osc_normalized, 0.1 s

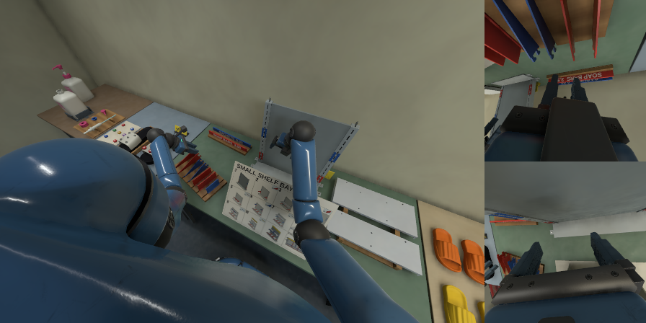R 624 112 253, 37 26 -89, 7 -97 -25, 94. L 516 569 128, 56 -31 -76, 60 79 12, 28. Base. Camera 97 36 806, 54 29 -79, 48 -88 0

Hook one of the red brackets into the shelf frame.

[0.000, 0.000, 0.000, 0.000, 0.000, 0.000, -1.00, -0.065, 0.082, -0.017, -0.044, 0.002, 0.095, 0.40, 0.000, 0.000, 0.000]
